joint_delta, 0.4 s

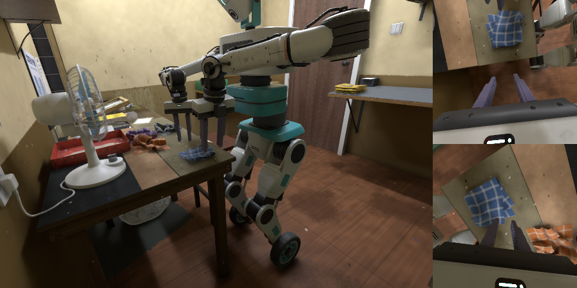R joints 73 27 -83 108 75 -93 26, 392 -69 819, 0 0 -100, 81 -58 -1, 34. L joints 97 55 -103 119 95 -71 -28, 393 176 864, 0 -20 -98, -100 0 0, 50. Torso joints 321. Base. Camera 714 744 1134, -47 -79 -38, -84 53 -6

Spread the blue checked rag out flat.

R469490481437461537482500 B500500500
